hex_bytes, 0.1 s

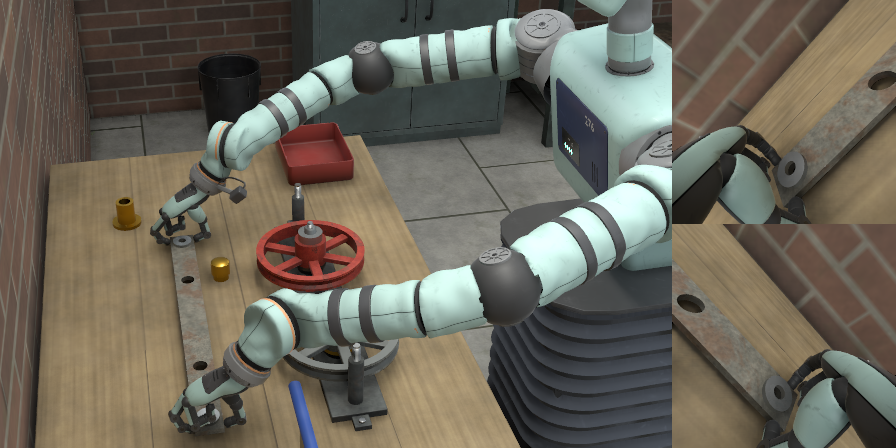R -265 962 1456, 0 100 0, -98 0 -22, 25, tips 14 14 90, 13 65 92, 5 38 53. L -168 962 996, -1 100 0, 97 1 23, 25, tips 14 -14 91, 13 -65 92, 6 -38 53. Base. Camera 970, 0 53 85, 100 0 0

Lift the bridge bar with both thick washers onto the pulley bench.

80A7FC78F80280181B9A67FE7D18137F382B8148007F38348058047988008008009427FF84983E8007A383E80080D834800800800
